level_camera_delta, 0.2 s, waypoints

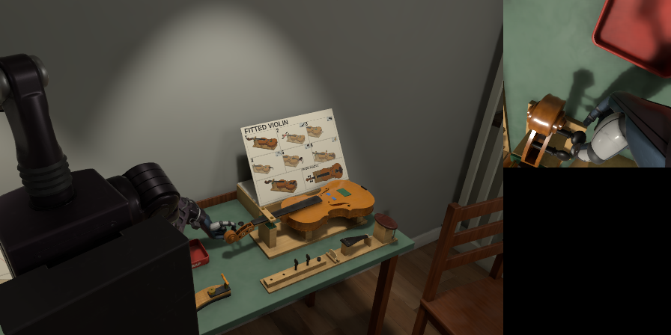R -76 844 1079, 98 8 19, -10 99 10, 17, tips 12 19 105, 13 60 105, 5 36 62, -8 34 56, -18 33 49. Base. Camera 903, -1 49 87, 100 1 0

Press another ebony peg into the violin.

R502501500500500500499t500501499i500500500m500500500r500500500l500500500 B500500500
